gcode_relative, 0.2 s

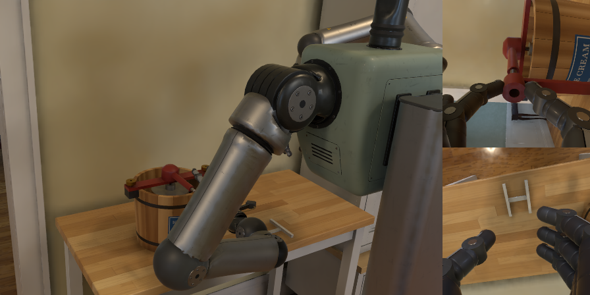R 436 -155 328, 1 0 -100, 11 99 1, 44, tips 0 -32 145, 23 30 147, 0 30 146, -23 29 147. L 434 168 228, 100 -1 -4, -4 -1 -100, 18, tips 0 17 144, 23 -77 145, 0 -19 146, -23 -78 145. Base. Camera -549 785 806, 78 -53 -35, -54 -84 6

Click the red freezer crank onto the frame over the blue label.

T1 G91 G1 X0.3 Y0.0 Z-0.1 A0.0 B0.0 C0.0 S44.1
T2 G91 G1 X5.8 Y0.3 Z0.9 A0.0 B0.0 C0.0 S3.7
